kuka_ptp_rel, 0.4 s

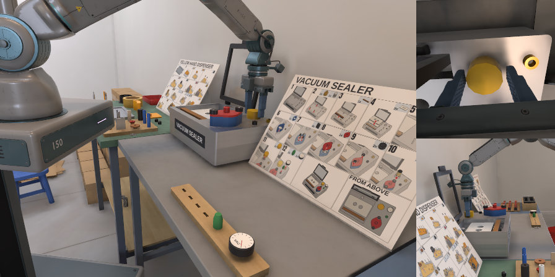R joints -21 56 18 70 -18 57 4, 614 327 132, 0 0 -100, 60 -80 0, 57. Torso joints 499. Camera 560 -583 337, -10 94 -32, 99 12 3

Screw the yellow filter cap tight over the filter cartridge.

PTP_REL {A1 4.41, A2 1.08, A3 8.02, A4 0.75, A5 -7.62, A6 0.49, A7 -33.66}
